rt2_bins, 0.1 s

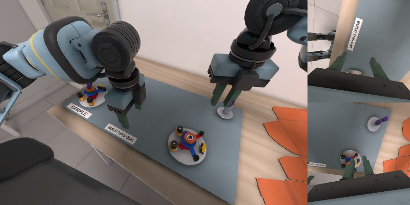R 501 -51 168, 0 0 -100, 25 -97 0, 24. L 408 179 107, 0 0 -100, 100 0 0, 70. Base. Head 22 47. Camera 217 30 413, 63 26 -73, 38 -93 0

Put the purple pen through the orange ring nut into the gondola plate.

0 143 119 130 128 129 127 200 128 128 128 128 128 128 94 128 128 128 128 128
